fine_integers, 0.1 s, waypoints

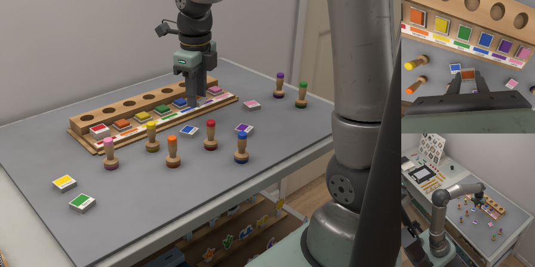R 457 9 943, 0 0 -100, 37 -93 0, 32. Camera -229 556 1371, 67 -54 -51, -64 -77 -1
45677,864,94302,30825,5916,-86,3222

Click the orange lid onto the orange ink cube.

49679,7498,94262,31177,3748,-20,2222
